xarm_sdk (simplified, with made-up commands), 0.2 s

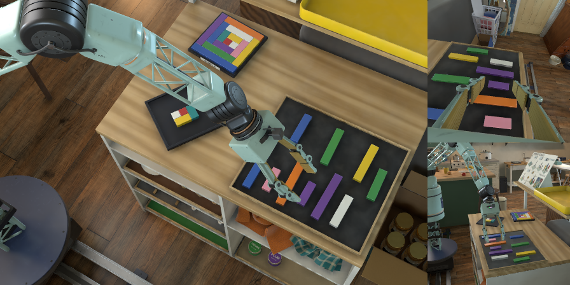R 508 -982 854, 1 -66 -75, -100 -1 0, 86. Base. Camera -67 -1173 2293, 35 29 -89, 51 -86 -8
arm.set_servo_cartesian([508.4, -982.5, 854.2, -179.9, -41.6, -89.6])
arm.set_gripper_position(417)
base.move(0.0, 0.0, 0.0)

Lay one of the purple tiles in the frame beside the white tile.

arm.set_servo_cartesian([506.8, -992.3, 851.6, -179.9, -42.2, -90.8])
base.move(0.0, -0.1, 0.0)
